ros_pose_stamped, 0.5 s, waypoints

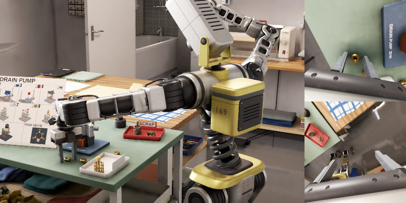R 370 -350 360, 0 0 -100, 0 -100 0, 110. L 449 369 16, -1 0 -100, -11 -99 0, 44. Base. Camera -959 1225 704, 71 -65 -27, -68 -73 0
right_pose: {position: {x: 0.3697, y: -0.3495, z: 0.3595}, orientation: {x: -1.000, y: 0.001, z: 0.000, w: 0.000}}
right_gripper: {position: 0.1100}
left_pose: {position: {x: 0.4493, y: 0.3694, z: 0.0156}, orientation: {x: 0.999, y: -0.054, z: -0.004, w: 0.000}}
left_gripper: {position: 0.0438}
base: {forward: 0.0000, left: 0.0000, turn_left: 0.000}

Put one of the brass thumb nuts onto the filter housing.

right_pose: {position: {x: 0.3696, y: -0.3496, z: 0.3594}, orientation: {x: -1.000, y: 0.001, z: 0.000, w: 0.000}}
left_pose: {position: {x: 0.4491, y: 0.3698, z: 0.0161}, orientation: {x: 0.998, y: -0.057, z: -0.002, w: 0.000}}
left_gripper: {position: 0.0000}
